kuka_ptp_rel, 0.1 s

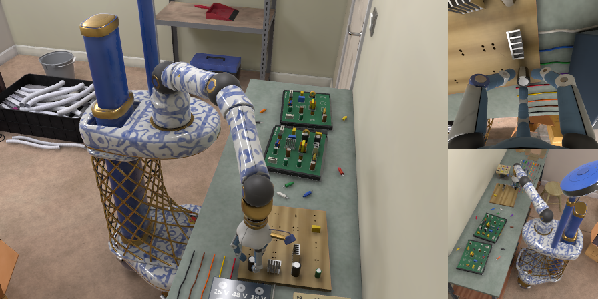R joints 38 68 -34 52 34 68 60, 446 -491 51, 0 0 -100, -59 -81 0, 32, tips 0 -24 146, 21 12 146, -21 12 147. Torso joints 539. Base. Camera 517 -1170 940, -17 78 -61, 98 22 0

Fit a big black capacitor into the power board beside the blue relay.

GRIP(23.1)
